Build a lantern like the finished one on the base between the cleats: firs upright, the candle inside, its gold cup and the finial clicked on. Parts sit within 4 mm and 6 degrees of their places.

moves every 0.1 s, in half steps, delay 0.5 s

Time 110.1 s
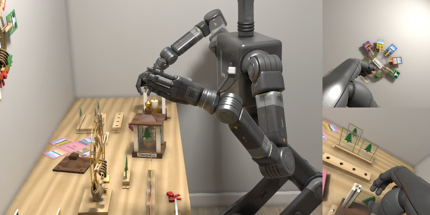C518 R478654773490598485401492510018t515530625i524564626m506563625r490540566l479539559e569569807 L505578565432482571563536569096t515512623i521394624m504394625r487393622l472396602e597656573

R498474498
R496458497
R491446494
R469448480498498500500
R447456467496496499500t500499500m500501500
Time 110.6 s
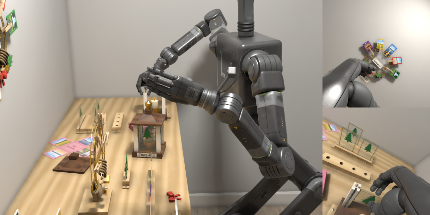C518 R479654774490598484401492510018t515530625i524564626m506563625r490540566l479539559e569569807 L505578565432482571563536569096t515512623i521394624m504394625r487393622l472396602e597656573

R427468457496494499500
R417478449494494499500
R413488446494494499500
R413492446494494499500
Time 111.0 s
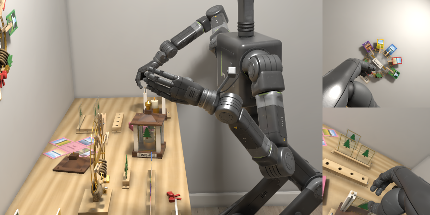C518 R477644773490598485401491510018t515530625i524564626m506563625r490540566l479539559e571564805 L505578565432482571563536569096t515512623i521394624m504394625r487393622l472396602e597656573

R413496446494496499500
R413500444494496499500i500501500m500501500
R413506444496494499500e411590458
R415510446496494499500t500499500
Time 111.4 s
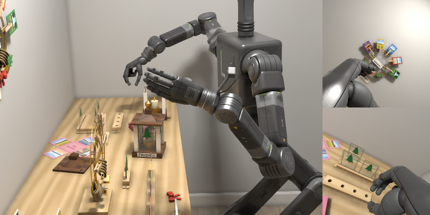C518 R462638763492598480400493506020t515529625i524564626m506564625r490540566l479539559e560572807 L505578565432482571563536569096t515512623i521394624m504394625r487393622l472396602e597656573

R417516447496496499500
R424522450496496499500
R437526459496496501500
R453528470496498501500
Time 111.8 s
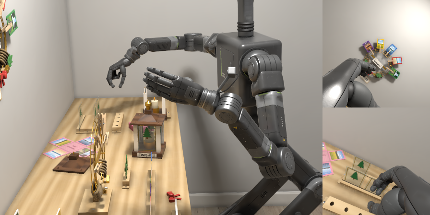C518 R443638751495597475400495502020t515529625i524564626m506565625r490540566l479539559e541595803 L505578565432483571563536569096t515512623i521394624m504394625r487393622l472396602e597656573

R473528482
R487522491
R496514497
hold
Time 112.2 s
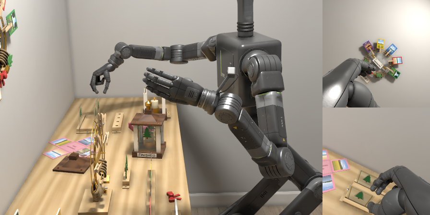C518 R428641741497596473400496498021t515528625i524565626m506565625r490540566l479539559e522609791 L505579565432483571563536569096t515512623i521394624m504394625r487393622l472396602e597656573

R502498500500498500500
hold
hold
hold
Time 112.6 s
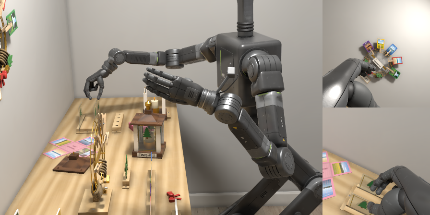C518 R420648736497596471400496497022t515528625i524565626m506565625r490540566l479539559e517613784 L505579565432483571563536569096t515512623i521394624m504394625r487393622l472396602e597656572

hold
hold
R502496500
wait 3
R501510494
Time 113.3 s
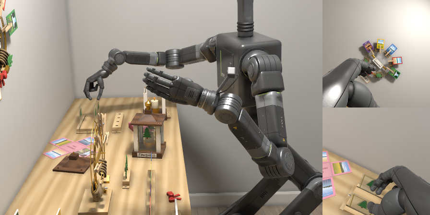C518 R420648736497596471400496497022t515528625i524565626m506565625r490540566l479539559e517614784 L505579565432482571563536569096t515512623i521394624m504394625r487393622l472396602e597656573

R500522490t500501500i500499500m500499500
R500532488500502500500
R500536488t500504500i500495500m500497500
R502534492t500506500i500493500m500495500
R500526498i500493499m500495500
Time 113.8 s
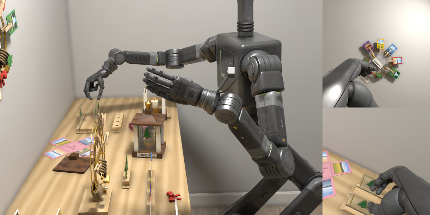C518 R420648736497596471400496497022t515528625i524565626m506565625r490540566l479539559e517613784 L505579565432482571563536569096t515512623i521394624m504394625r487393622l472396602e597656573

R500514500t500505500i500492499m500494500
Rt500505500i500493500m500494500
Rt500505500i500495500m500494500
Rt500505500i500496500m500494500
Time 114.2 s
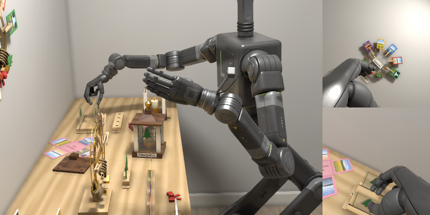C518 R420654734497596471400496498019t515530625i524563626m506564625r490540566l479539559e517616783 L505579565432482571563536569096t515512623i521394624m504394625r487393622l472396602e597656573

Rt501504499i499496499m500498499
Rt501511496i498493497m500497497r500500498l500500498
Rt502517493i497491496m499495496r500500497
Rt502518493i497491496m499494497l501500497
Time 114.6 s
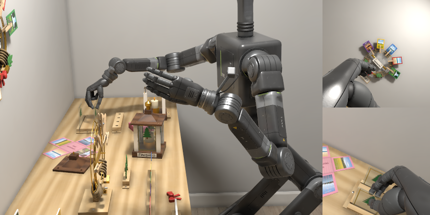C518 R420658734497596471400496498004t515536625i524554626m506557626r490540566l479539559e517618783 L505579565432482571563536569096t515512623i521394624m504394625r487393622l472396602e597656573

R502490498i497489496m499493497r500500497
R502480498r500500497l501501497
R500466500r500500497
R500460500r500500497l500500498
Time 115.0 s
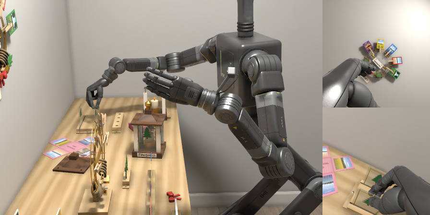C518 R420658734497596471400496498000t515538625i524552626m507553625r490540566l479539559e517618783 L505579565432482571563536569096t515512623i521394624m504394625r487393622l472396602e597656573

R500464500t502517493r500500497l500500498
R502476500
R502488500
Ri498490496r499501498l500501499
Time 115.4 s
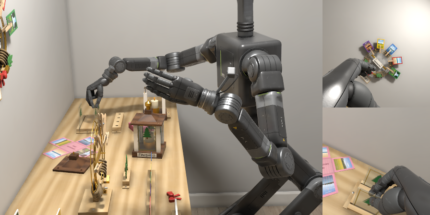C518 R420656734497596471400496498000t515539624i523552626m506552625r490540562l479539556e517617783 L505579565432482571563536569096t515512623i521394624m504394625r487393622l472396602e597656573

R500498500
hold
R500496500r500501499l500501499
R502486500
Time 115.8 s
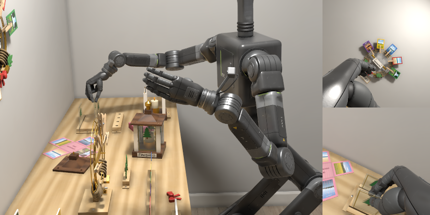C518 R420650734497596471400496498000t514539624i523551626m506552625r491540559l479540553e516615783 L505579565432482571563536569096t515512623i521394624m504394625r487393622l472396602e597656573

R506472501e500484508
R519448508r500502499
R535430517
R556424528500502500500
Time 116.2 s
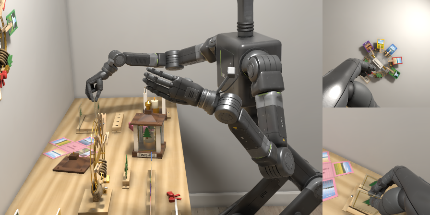C518 R420649734497596471400496498000t514539624i524551626m506553625r490541557l478541552e516615783 L505579565432482571563536569096t515512623i521394624m504394625r487393622l472396602e597656573

R571430535
R582440541
R587448542498502500500
R589456544
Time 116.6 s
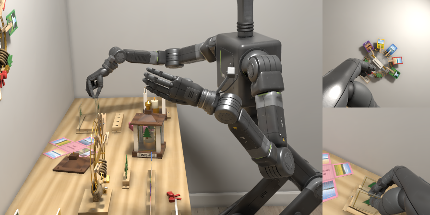C518 R422643734497596471400496498000t514539624i524551626m506553625r490542556l478542551e517612785 L505579565432482571563536569096t515512623i521394624m504394625r487393622l472396602e597656572

R591462545500502500500
R593468545500502500500
R597472546500502500500e624386523
R597478546498502500500
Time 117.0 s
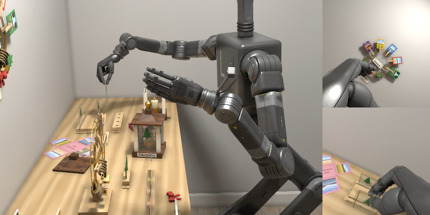C518 R436629742496596471400496499000t514539624i524551626m506553625r490543556l478542551e528603796 L505578565432482571563536569096t515512623i521394624m504394625r487393622l472396602e597656572

R594482548498502500500
R594488548500502500500
R594492548500502500500
R593498547498502500500
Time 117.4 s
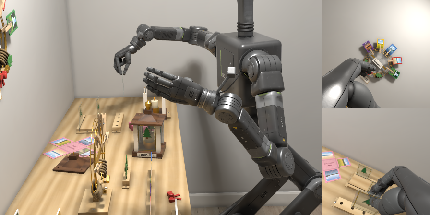C518 R453621750495596471400495501000t514539624i524551626m506553625r490543556l478542551e550584806 L505578565432482571563536569096t515512623i521394624m504394625r487393622l472396602e597656572

R589504544498502500500
R576514538500502500500
R557522530
R535524519
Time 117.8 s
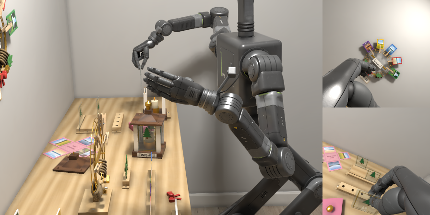C518 R477617762493595471400494503000t514539624i524551626m506553625r490543556l478542551e577564805 L505578565432482571563536569096t515512623i521394624m504394625r487393622l472396602e597656572

R517522507500500498500t503518493i497490496m500494497
R504514501
R500504500
hold
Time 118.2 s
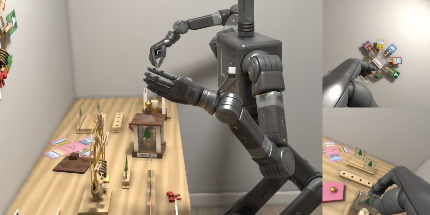C518 R495617771492595470400493505000t514539624i524551626m506553625r490543556l478542551e600562798 L505578565432482571563536569096t515512623i521394624m504394625r487393622l472396602e597656572

hold
hold
hold
R496500499
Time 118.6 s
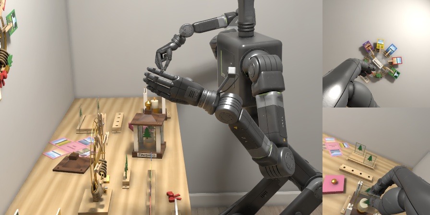C518 R502622774492595470400493505000t514539624i524551626m506553625r490543556l478542551e606564797 L505578565432482571563536569096t515512623i521394624m504394625r487393622l472396602e597656572

R494500499
hold
hold
hold
R498498500500504498500
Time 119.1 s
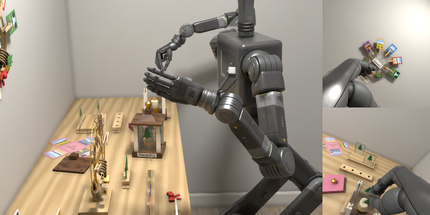C518 R502622775492595470400493505000t514539624i524550626m507553625r490543556l478542551e606564796 L505578565432482571563536569096t515512623i521394624m504394625r487393622l472396602e597656572

R498498500502508498500
R498498498502508500500
R498496498502506500500
R498498498t504518493
hold
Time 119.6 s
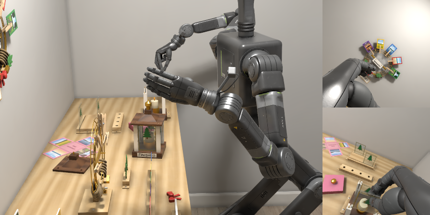C518 R501623775492595470400493505000t514539624i524550626m507553625r490543556l478542551e605564797 L505578565432482571563536569096t515512623i521394624m504394625r487393622l472396602e597656572

hold
R498504500
R498508500
R496508499500502498500
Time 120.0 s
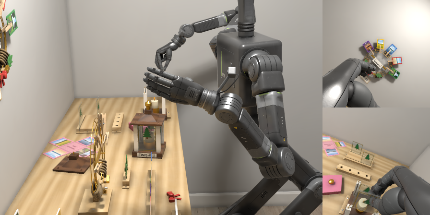C518 R502622775491595472401494510000t514539624i524550626m507553625r490543556l478542551e605561796 L505578565432482571563536569096t515512623i521394624m504394625r487393622l472396602e597656572

R496508499
R498508500500500500500
R498508500
hold
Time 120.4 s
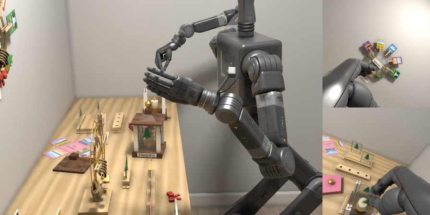C518 R502623775491596472401494511000t515539624i524551626m507553625r490543556l478542551e605560795 L505578565432482571563536569096t515512623i521394624m504394625r487393622l472396602e597656572

hold
hold
R498510498
R498522498
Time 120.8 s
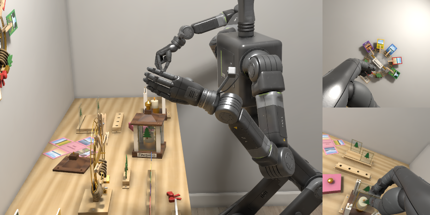C518 R501625775491596472401494511000t515539624i524551626m507553625r490543556l478542551e604560796 L505578565432482571563536569096t515512623i521394624m504394625r487393622l472396602e597656572

R498538498
R498550500
R498556500
R498558500e475506513
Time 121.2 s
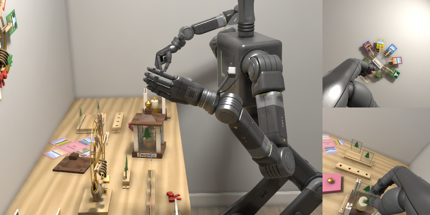C518 R501626775491596472401494511000t515539624i524551626m507553625r490543556l478542551e604560796 L505578565432482571563536569096t515512623i521394624m504394625r487393622l472396602e597656572

R500558498
R500556498
R498550500
R498540500
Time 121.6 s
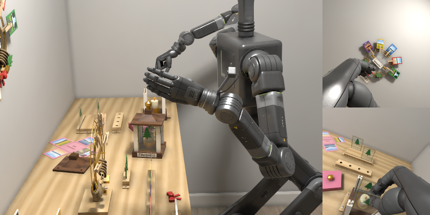C518 R501633775491596472401494511000t515539624i524551626m507553625r490543556l478542551e601560797 L505578565432482571563536569096t515512623i521394624m504394625r487393622l472396602e597656572

R498528500
R498520500t503514495i498492497m499496498
Rt501505499i499497499m500499500
R498502498500498500500t500499500i500501500m500501500
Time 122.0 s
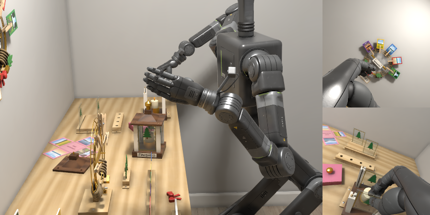C518 R501646775491596472401494511000t515539624i524551626m507553625r490543556l478542551e594561800 L505578565432482571563536569096t515512623i521394624m504394625r487393622l472396602e597656572

Rt500499500
Rt500498500i500502500m500502500
Rt500498500i500503500m500502500
Rt500495500i499507500m500506500r500499501l500499501
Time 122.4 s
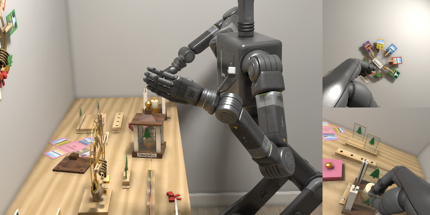C518 R501654775491596472401494511000t515539624i524551626m506553625r490543556l478542551e593567803 L505578565432482571563536569096t515512623i521394624m504394625r487393622l472396602e597656572

Rt500493500i499511500m500508500r500499502l501498503
Rt501496500r500498506l501498505
Ri500505500r500499504
Rr500497504
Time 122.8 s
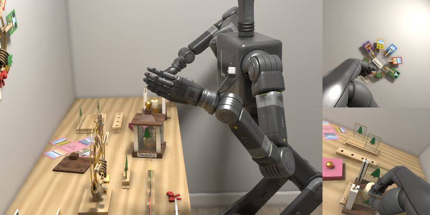C518 R501654775491595472401494510002t514536625i524552626m507555625r490543556l478542551e592566803 L505578565432482571563536569096t515512623i521394624m504394625r487393622l472396602e597656572

Rr500499505l500500502
hold
Rl500500502
Rl500500502
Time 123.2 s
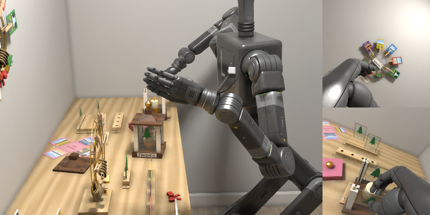C518 R501654775491595472401494510015t514531625i523561626m507561625r490542557l478540553e592566803 L505578565432482571563536569096t515512623i521394624m504394625r487393622l472396602e597656572

Rr500500501
hold
R498496498
R498488500
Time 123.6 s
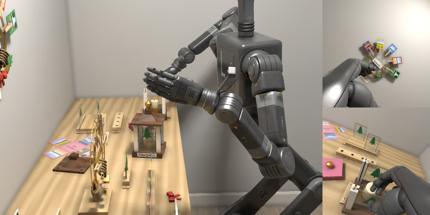C518 R501654775491595472401494510018t515531625i524563626m507563625r490540565l479539557e592566803 L505578565432482571563536569096t515512623i521394624m504394625r487393622l472396602e597656572

R498476500
R496458497e507466487
R489446496t500499500e509468485
R463446493e488484498
R435456489500498500500m500501500
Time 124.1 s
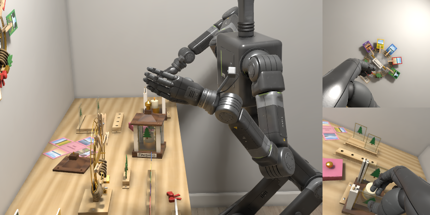C518 R501654775491595472401494510018t515531625i524563626m507563625r490540566l478539559e592566803 L505578565432482571563536569096t515512623i521394624m504394625r487393622l472396602e597656572

R411468486500496498500
R399480484500494498500
R397486483
R395488483500496500500i500501500
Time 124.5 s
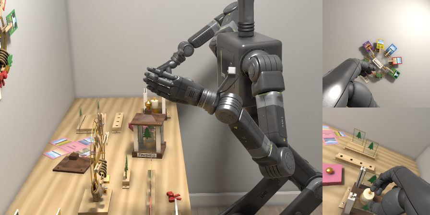C518 R500644774491596472401494510018t515530625i524563626m507563625r490540566l478539559e593560800 L505578565432482571563536569096t515512623i521394624m504394625r487393622l472396602e597656572

R397492483500496500500
R398496481500496500500
R398502481500496500500
R397506483502496500500t500499500m500501500
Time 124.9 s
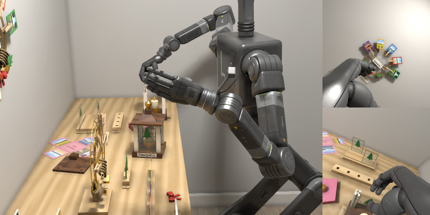C518 R481638771493596472400495507019t515530625i524563626m507564625r490540566l478539559e580564805 L505578565432482571563536569096t515512623i521394624m504394625r487393622l472396602e597656573

R397508483502496500500
R400510482500496500500i500501500
R402516482502496502500
R407522483502496502500e415548454
